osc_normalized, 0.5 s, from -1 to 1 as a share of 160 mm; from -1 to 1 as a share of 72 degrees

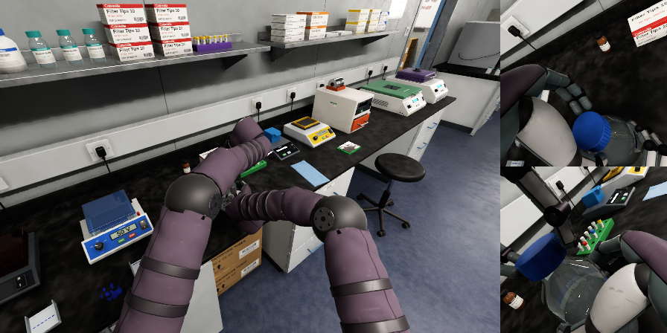R 775 191 91, 51 79 -34, 84 -54 0, 68, tips 15 -1 140, 21 81 141, 4 83 141, -12 85 136, -28 80 121. L 770 187 174, 1 0 -100, -37 -93 0, 60, tips 15 -4 140, 24 -80 141, 6 -79 140, -9 -32 70, -23 -32 62. Camera 62 10 723, 81 9 -58, 11 -99 0

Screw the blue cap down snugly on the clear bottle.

[0.000, 0.000, 0.000, 0.000, 0.000, 0.000, 0.06, 0.000, 0.000, 0.000, 0.000, 0.000, 0.000, 0.000, 0.000, 0.000, 0.000, 0.000, 0.000, 0.000, 0.000, 0.000, -0.003, -0.003, -0.003, 0.000, 0.003, 0.067, -0.06, 0.000, 0.000, 0.000, 0.000, 0.000, 0.000, 0.000, 0.000, 0.000, 0.000, 0.000, 0.000, 0.000, 0.000, 0.000]
